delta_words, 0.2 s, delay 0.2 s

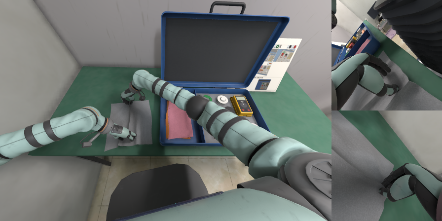R -194 533 385, -1 100 0, -100 -1 -2, 0, tips 13 34 103, 17 47 104, 4 47 104. L -169 526 168, 0 100 0, -100 0 1, 34, tips 13 -16 104, 18 -62 105, 4 -63 105. Base. Head -12 49. Camera 1324, 3 85 53, 100 -3 0

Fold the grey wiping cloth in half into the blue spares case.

R right 1 down 5 away 1 tipaway 0t501511496i500493497m500498499 L down 3 away 2 tipaway 0 close 1t500500500i500499500m500499500 B500500500
